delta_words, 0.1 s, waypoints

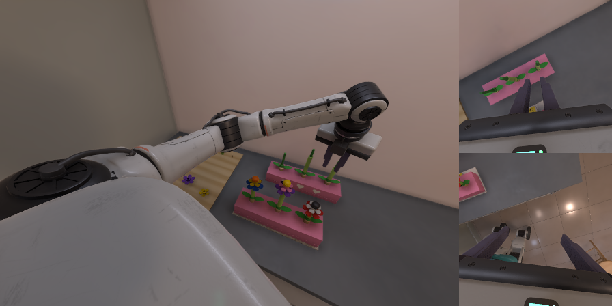R 384 212 -91, 0 100 0, 63 0 -78, 128. L 338 371 384, 26 93 26, 71 0 -70, 24. Base. Head 51 40. Camera 551, 0 64 77, 100 0 0

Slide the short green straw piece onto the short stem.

R left 1 near 1 L left 80 up 50 away 30 cw 1 tipleft 1 open 7 B500500500 E498500
